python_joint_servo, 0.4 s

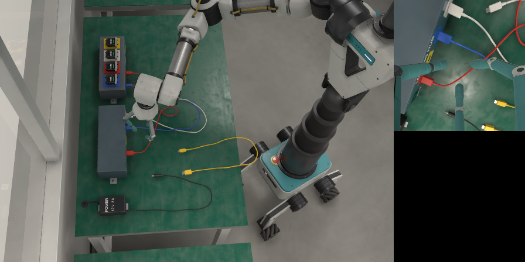R joints 65 42 -73 88 66 -87 -105, 652 -283 79, 8 -5 -100, -84 53 -9, 45, tips 0 -29 199, 25 15 200, -25 14 199. Torso joints 422. Base. Camera 941 398 1544, -28 -35 -89, -85 52 6
arm.servo_j([1.129, 0.738, -1.275, 1.536, 1.151, -1.519, -1.826])
arm.gripper.move(0.045)
arm.move_thumb(0.000, -0.029, 0.199)
arm.move_index(0.025, 0.015, 0.200)
arm.move_middle(-0.025, 0.014, 0.199)
torso.move(0.422)
base.move(0.000, 0.000, 0.000)

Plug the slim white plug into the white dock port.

arm.servo_j([1.162, 0.690, -1.200, 1.203, 1.469, -1.676, -2.088])
arm.move_thumb(0.000, -0.029, 0.200)
arm.move_index(0.025, 0.014, 0.200)
arm.move_middle(-0.025, 0.015, 0.200)
